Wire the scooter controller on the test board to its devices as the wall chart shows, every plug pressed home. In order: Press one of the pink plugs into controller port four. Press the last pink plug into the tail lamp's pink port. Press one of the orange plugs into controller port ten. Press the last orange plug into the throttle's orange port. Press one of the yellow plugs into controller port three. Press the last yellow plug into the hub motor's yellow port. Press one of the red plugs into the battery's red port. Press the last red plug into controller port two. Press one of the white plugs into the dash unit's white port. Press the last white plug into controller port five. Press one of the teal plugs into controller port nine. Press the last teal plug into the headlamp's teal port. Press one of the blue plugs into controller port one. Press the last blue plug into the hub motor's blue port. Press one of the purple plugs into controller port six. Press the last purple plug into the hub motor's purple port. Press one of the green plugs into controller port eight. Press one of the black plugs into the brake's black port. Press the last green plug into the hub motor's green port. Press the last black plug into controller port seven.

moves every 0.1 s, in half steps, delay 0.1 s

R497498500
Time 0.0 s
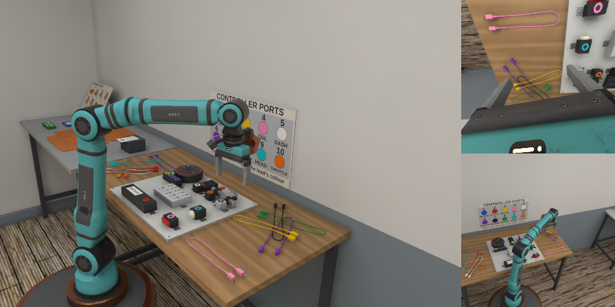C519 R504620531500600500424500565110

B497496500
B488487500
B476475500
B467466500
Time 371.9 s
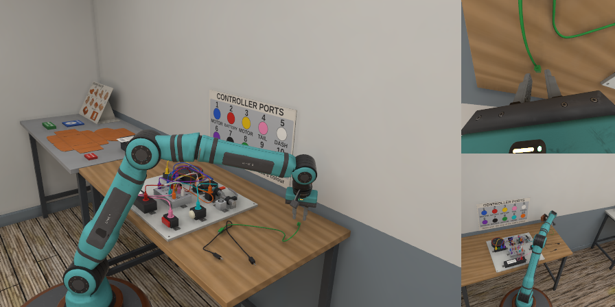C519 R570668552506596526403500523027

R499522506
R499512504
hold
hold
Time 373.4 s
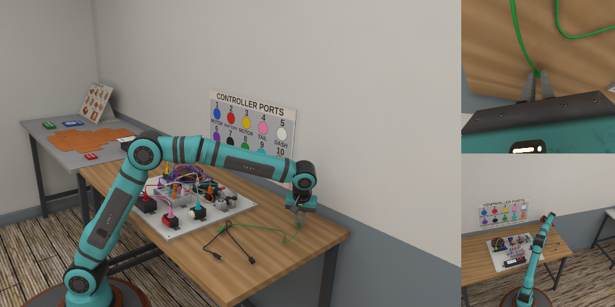C519 R570672554506596526403500523012

R480420501484484504500
R464386502472476504500
R450358504460470504500
R434336505452472504500
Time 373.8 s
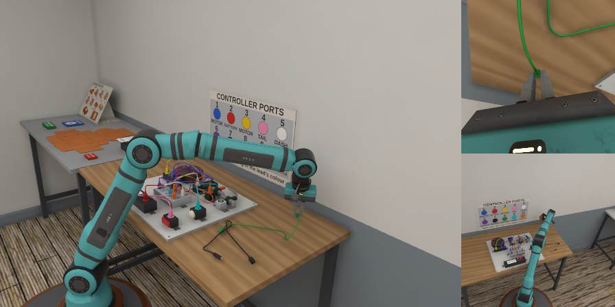C519 R567661554503598518401500515012

R422320506448476505500
R412316508452480504500
R402316509458484502500
R388326511466484501500
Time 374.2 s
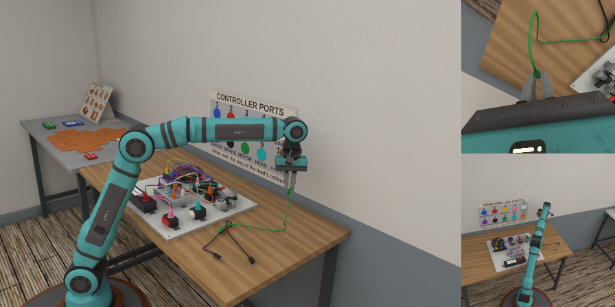C519 R554632555500600491400500500012

R374336516472482500500
R360348520478480500500
R349358524482478499500
R340366525482478499500
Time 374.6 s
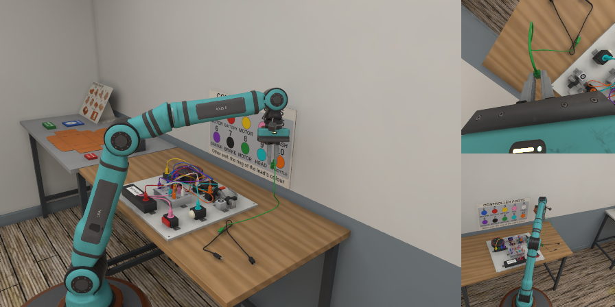C519 R535609558502598478400500490012

R337372526482476498500
R335386529480476497500
R335404532478476497500
R335440539476478495500
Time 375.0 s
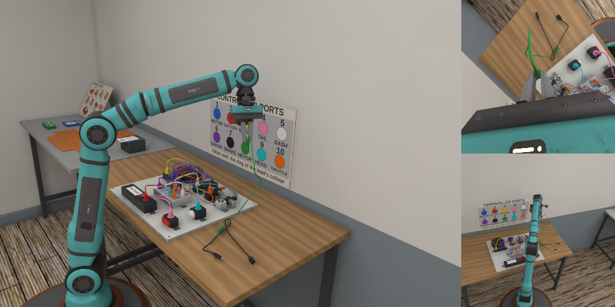C519 R511591562507595469402500478012

R335478549477480495500
R335520556479486494500
R332554564481490494500
R333576567485494495500
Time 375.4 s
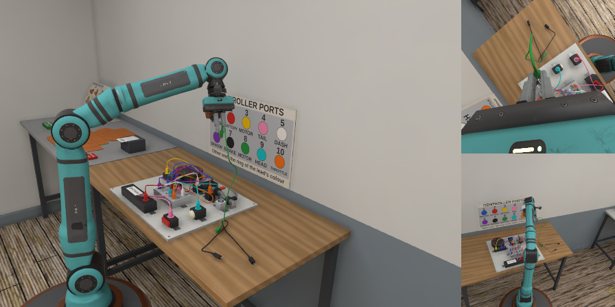C519 R489589569513591459405500470012

R332588570487496496500
R335594572489498496500
R339602570489500496500
R350614567489500496500
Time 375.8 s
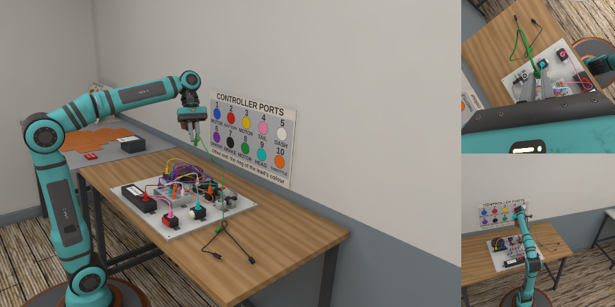C519 R462604581517586451405500467012

R363626565487498495500
R382640559485494495500
R401650554481490493500
R421652544481486493500
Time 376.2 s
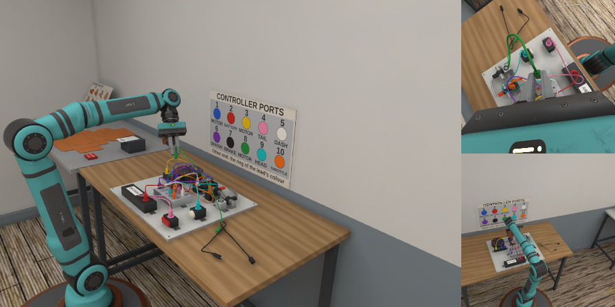C519 R445621590520581446406501466012

R440646535481484493500
R459628522487486495500
R475610513
R486588507496496498500
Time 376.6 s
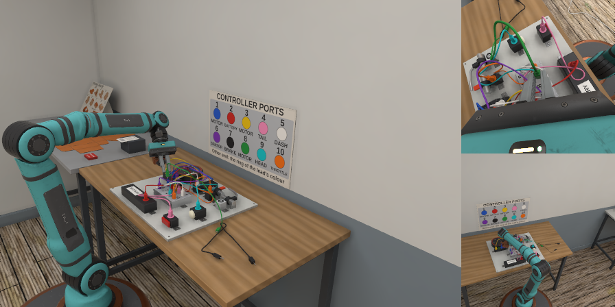C519 R436643595528575440409500458012

R494570504
R497554501
R498540499
R499526497
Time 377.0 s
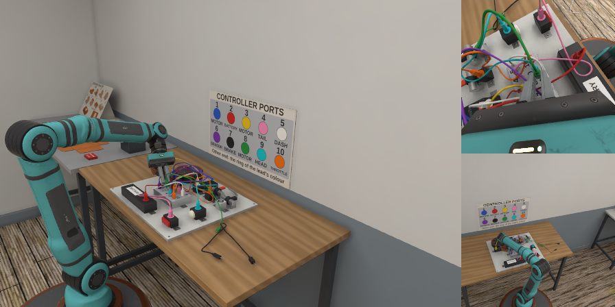C519 R434654596529574439409500458012

R499516497
hold
hold
hold
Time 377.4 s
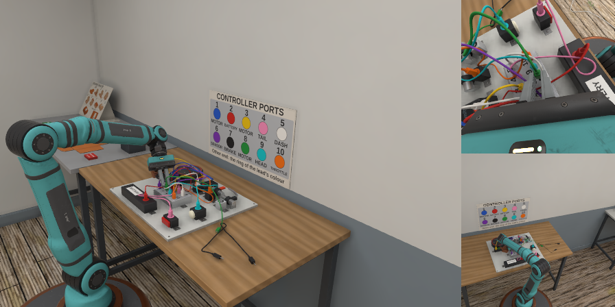C519 R434657596529574439410500457012

R498498499
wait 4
R501500498
hold
hold
hold
R500502500
R499504502
R498506504
R496508503
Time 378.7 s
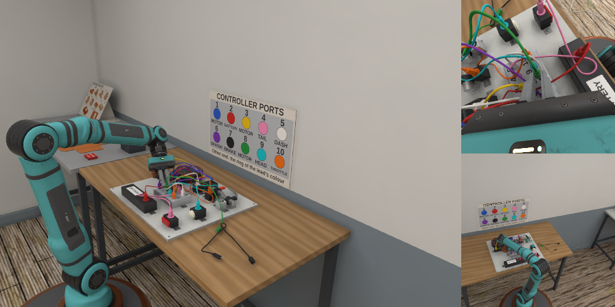C519 R435658596529574439409500458012

R495510502
R495510502
R495512502
R497512501
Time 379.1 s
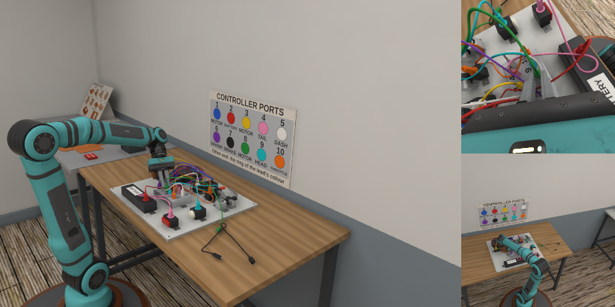C519 R434659596529574439409500458012

hold
hold
hold
hold
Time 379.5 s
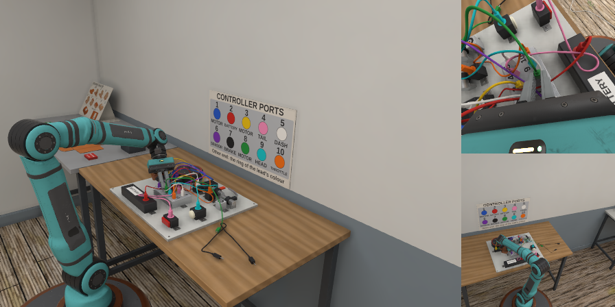C519 R434660596529574439409500458012

hold
R498508499
R498514499
R498520499
R498522499
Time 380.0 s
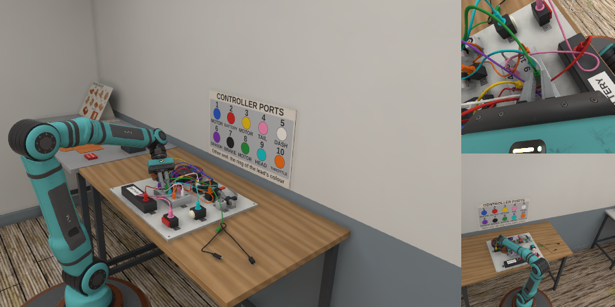C519 R434661597529573439409500458012

hold
hold
R499510497
R499504497
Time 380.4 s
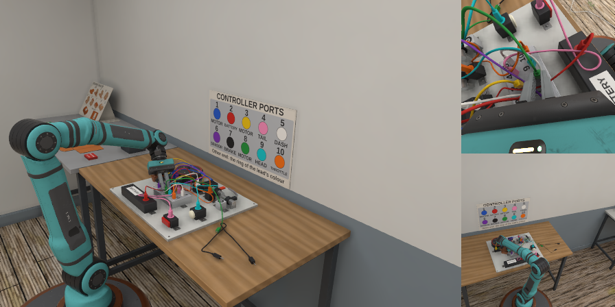C519 R434662597529573438409500458012

R499500497
R499496497
hold
R498496499500500500500
